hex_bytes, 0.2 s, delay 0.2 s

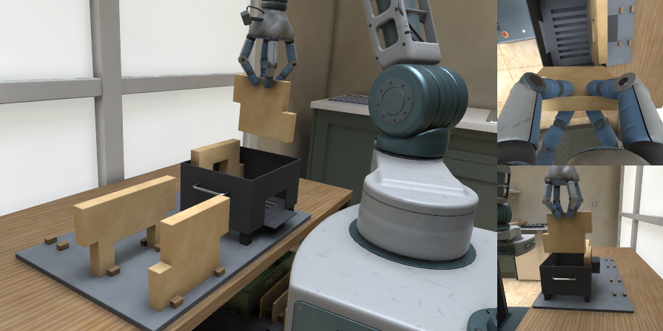R 47 73 993, -4 100 3, -10 -3 99, 33, tips 0 -26 156, 26 0 156, 0 26 156, -26 0 156. Camera 1156, 2 28 96, 100 -6 0

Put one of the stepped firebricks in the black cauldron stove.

7FC7FD8088038027E9E2D800800800800800800800800800800800800
